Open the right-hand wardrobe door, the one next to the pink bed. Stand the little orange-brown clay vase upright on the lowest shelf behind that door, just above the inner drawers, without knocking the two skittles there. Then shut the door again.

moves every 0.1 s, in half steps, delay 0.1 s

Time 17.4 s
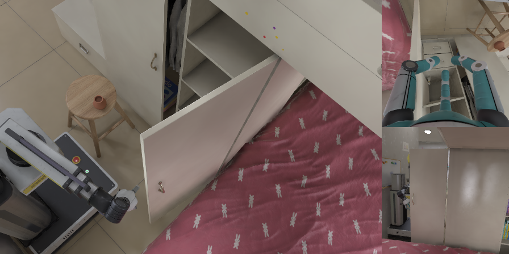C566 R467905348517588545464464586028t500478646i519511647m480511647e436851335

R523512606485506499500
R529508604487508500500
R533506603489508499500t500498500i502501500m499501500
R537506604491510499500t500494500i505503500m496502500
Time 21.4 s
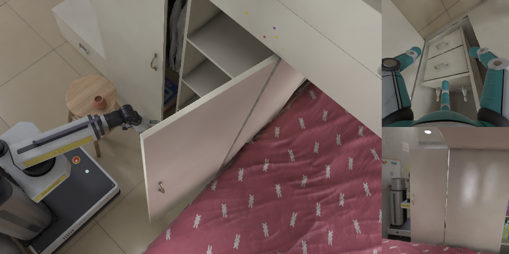C566 R481947439541591509525479595103t500440646i551530647m449530647e433892423

hold
hold
R492498509500502500500
R483498518500506500500
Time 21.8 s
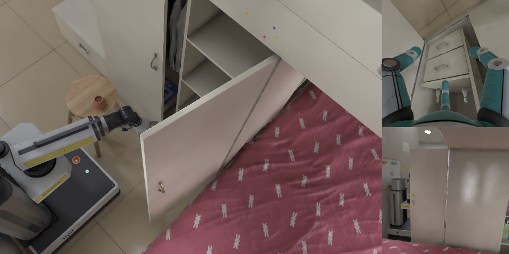C566 R481948440542591509525479594103t500440646i551530647m449530647e433893423

R470500536500510500500
R456500551500514500500
R442500566500518500500
R433500576501520502500
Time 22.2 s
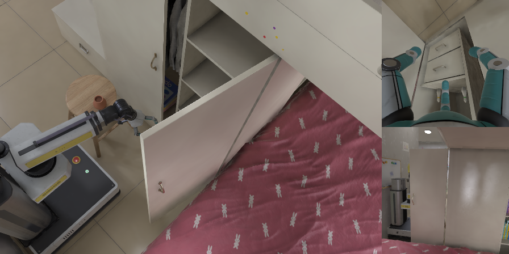C566 R472948450543590505535479591103t500440646i551530647m449530647e425893433

R425500578501522502500
R419498574502522499500
R416498569501520497500
R414498563501518497500
